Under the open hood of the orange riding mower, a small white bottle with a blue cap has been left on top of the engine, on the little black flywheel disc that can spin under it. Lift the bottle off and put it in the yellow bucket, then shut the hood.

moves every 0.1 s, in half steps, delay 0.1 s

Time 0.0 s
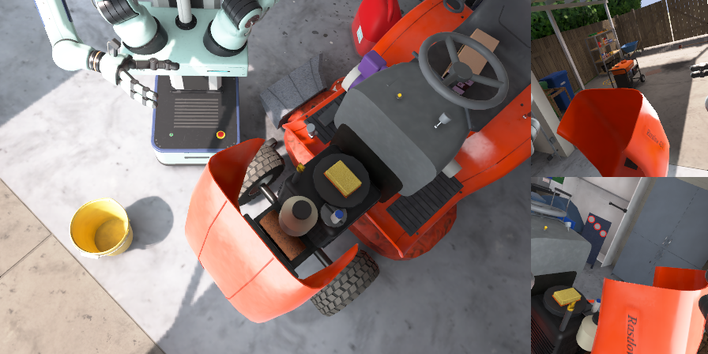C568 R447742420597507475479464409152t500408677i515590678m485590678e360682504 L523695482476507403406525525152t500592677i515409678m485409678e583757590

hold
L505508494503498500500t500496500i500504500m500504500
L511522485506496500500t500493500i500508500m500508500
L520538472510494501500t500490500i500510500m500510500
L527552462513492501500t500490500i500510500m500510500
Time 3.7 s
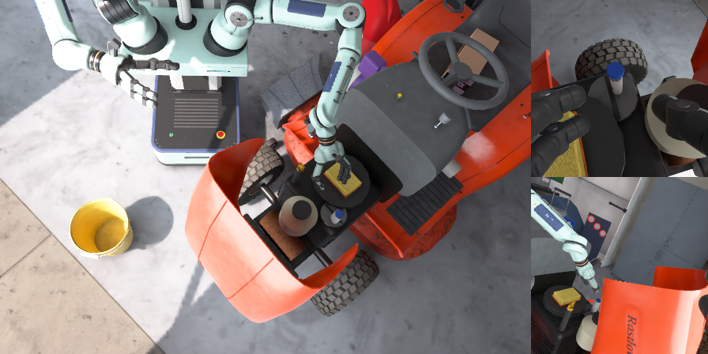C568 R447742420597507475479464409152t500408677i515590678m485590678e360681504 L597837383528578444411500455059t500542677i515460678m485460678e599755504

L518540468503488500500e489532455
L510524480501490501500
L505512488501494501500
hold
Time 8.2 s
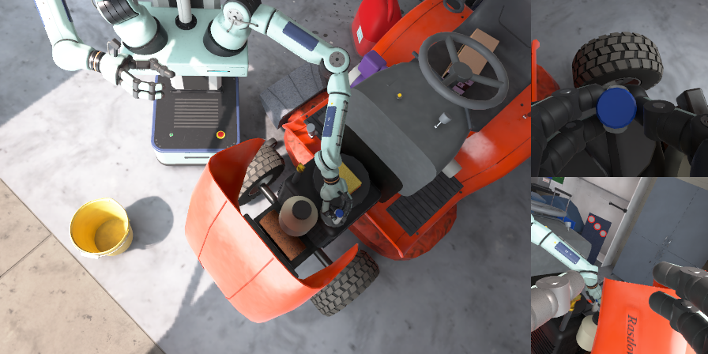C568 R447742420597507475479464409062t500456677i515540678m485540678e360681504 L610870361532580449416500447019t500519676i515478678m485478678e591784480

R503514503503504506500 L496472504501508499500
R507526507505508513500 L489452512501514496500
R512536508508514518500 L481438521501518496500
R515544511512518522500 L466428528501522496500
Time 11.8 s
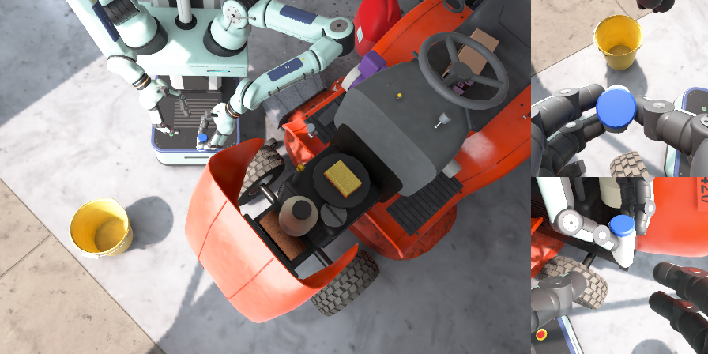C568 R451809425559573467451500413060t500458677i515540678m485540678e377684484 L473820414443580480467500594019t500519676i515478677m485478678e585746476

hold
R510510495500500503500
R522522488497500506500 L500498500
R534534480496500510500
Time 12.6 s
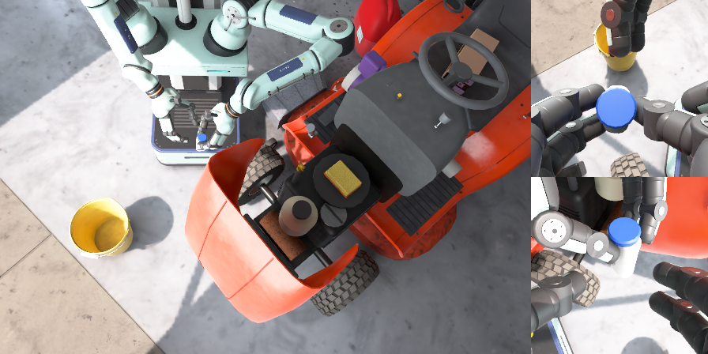C568 R460819421554576464452493413060t500458677i515540678m485540678e396686476 L473820415443580480467500594019t500519676i515478677m485478678e585746476

R529540480e557528468
R523534483e543524474
R519528485e536522479
R515522489e526518483
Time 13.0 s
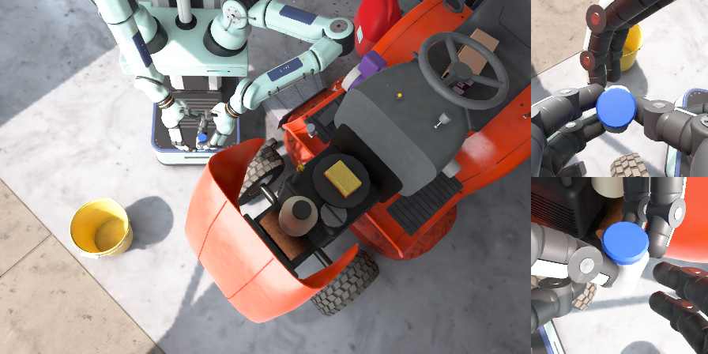C568 R466828416552577464452492413060t500458677i515540678m485540678e409692469 L473820415443580480467500594019t500519676i515478677m485478678e585746476

R511516494499500501500e519514488
R506510497
hold
hold
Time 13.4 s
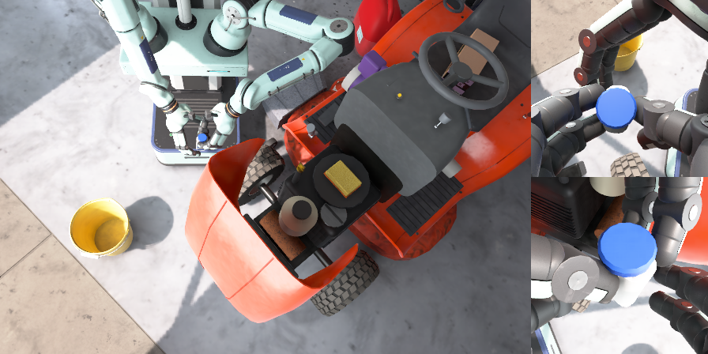C568 R469832414552577464452491413060t500458677i515540678m485540678e413695466 L473820414443580480467500594019t500519676i515478677m485478678e585746477

hold
Rt500504500i500496500m500496500
Rt500505500i500495500m500495500
Rt500505500i500495500m500495500
Rt500505500i500495500m500495500
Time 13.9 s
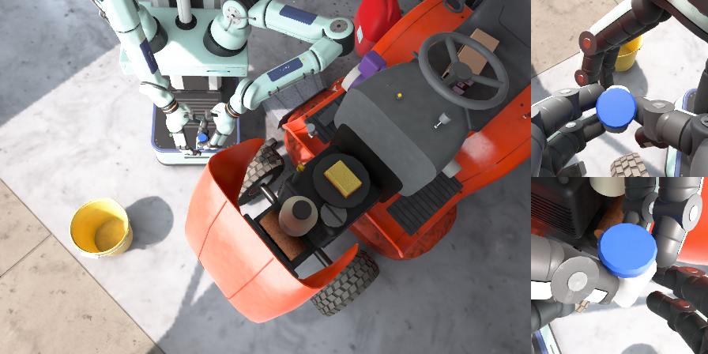C568 R469832414552577463452491413053t500461677i515537678m485537678e413695466 L473820414443580480467500594019t500519676i515478677m485478678e585746476

Rt500505500i500495500m500495500
Rt500505500i500495500m500495500
Rt500505500i500495500m500495500
Rt500505500i500495500m500495500
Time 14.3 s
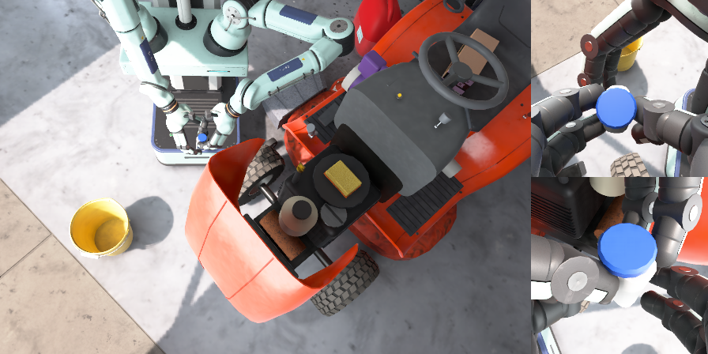C568 R469832414552577463452491413041t500467677i515531678m485531678e413695466 L473820414443580480467500594019t500519676i515478677m485478678e585746476

Rt500505500i500495500m500495500
Rt500505500i500495500m500495500
Rt500505500i500495500m500495500
R500500500t500505500i500495500m500500499
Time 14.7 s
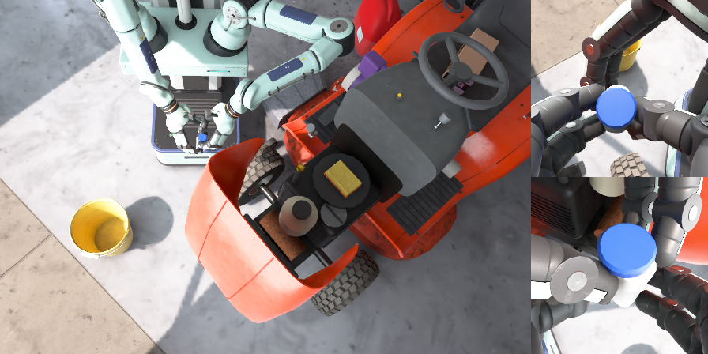C568 R469832414552577463452491413030t500473677i515525678m485526678e413695466 L473820415443580480467500594019t500519676i515478677m485478678e585746476

Rt500500499i500495500m500501500
Rt500499500i500495500
Rt500501500i500499500
Rt500509497i500496498m500494498
Rt500515495i500492497m500490497
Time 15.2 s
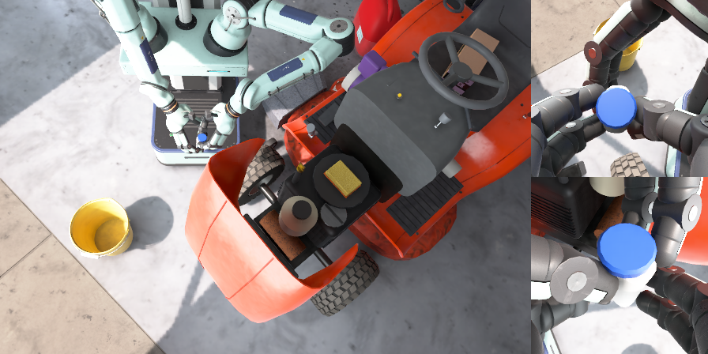C568 R469832414552577463452491413028t500474677i515521678m485527678e413695466 L473820415443580480467500594019t500519676i515479677m485478678e585746476

Rt500516494i500489496m500488496
hold
Rt500516494i500489496m500487496
Rt500517494i500488496
Rm500487496
Lt500485495m500516494
Lt500489496i500509497m500512495
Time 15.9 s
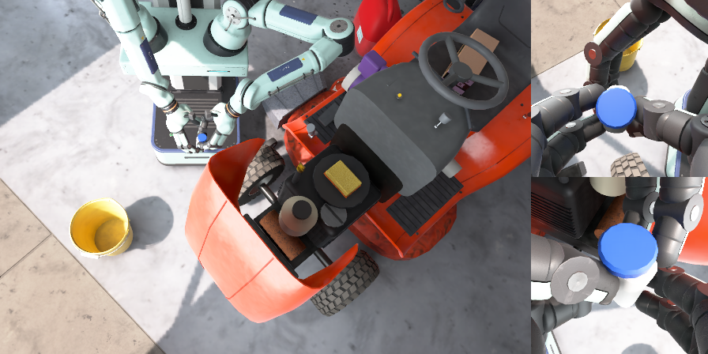C568 R469832414552577464452491413023t500477676i515520678m485526678e413695466 L473820414443580480467500594019t500519676i515479677m485478678e585746476

Lt500496499i500503499m500504499
Lt500500499i500499500m500499500
hold
Lt500501500i500499500m500499500
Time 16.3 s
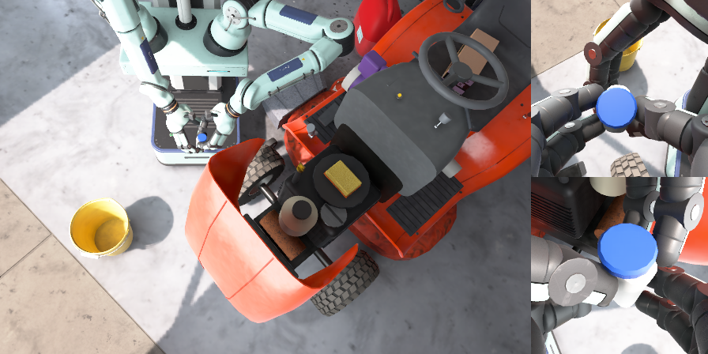C568 R469832414552577464452491413023t500477676i515520678m485526678e413695466 L473820414443580480467500595022t500521676i515477678m485476678e585746476

hold
Lt500503500i500497500m500497500
Lt500509500i500493500m500493500
Lt500513500i500489500m500490500
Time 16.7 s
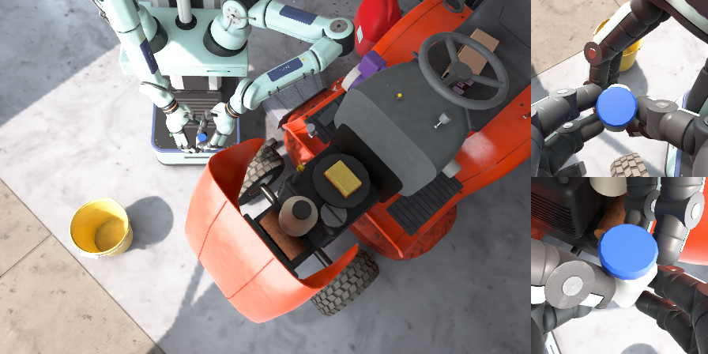C568 R469832414552577463452491413023t500477676i515519678m485526678e413695466 L473820415443580480467500594026t500523676i515475678m485474678e585746476

Rt500511496i500492497m500490497 Li500492500m500493500
Lt500505500i500496500m500497500
Ri500491497m500493499
L501498501
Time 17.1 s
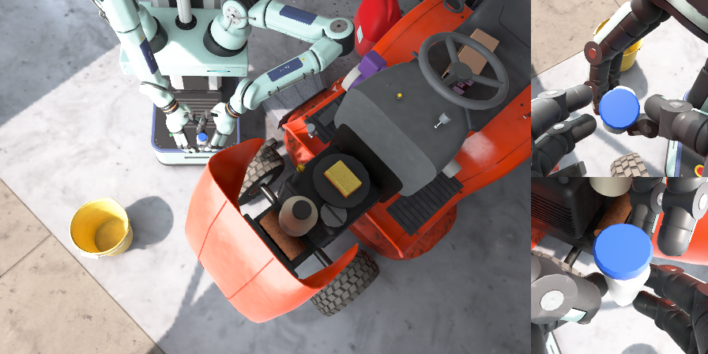C568 R469832414552577463452491413021t500478676i515519677m485524677e413695466 L473820415443580480467500594046t500535676i515466678m485466678e585746477

L510486504
L522468506
L533450511
L539434514500498500500
